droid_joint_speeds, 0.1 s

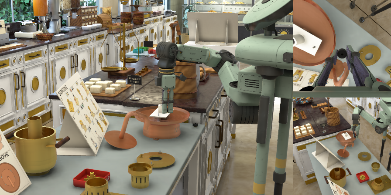R joints 57 109 -61 125 -57 101 -152, 546 67 166, 0 0 -100, -74 67 0, 25. Torso joints 551. Base. Camera -338 1616 668, 52 -82 -25, -84 -54 0

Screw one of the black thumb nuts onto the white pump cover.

[0.09, -0.12, -0.23, -0.53, -0.32, 0.22, -0.45, 1.00, -0.002, 0.000, 0.000, 0.00]
